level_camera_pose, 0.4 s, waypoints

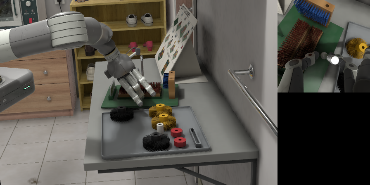R -36 636 1707, 48 87 8, 30 -8 -95, 29, tips 0 -27 175, 30 124 157, 0 25 178, -30 124 158. Camera 690, -2 35 94, 100 5 0
R491659677548587508530492405029t500500500i500500500m500500500r500500500

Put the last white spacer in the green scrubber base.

R491655677548587508530492405030i500501500
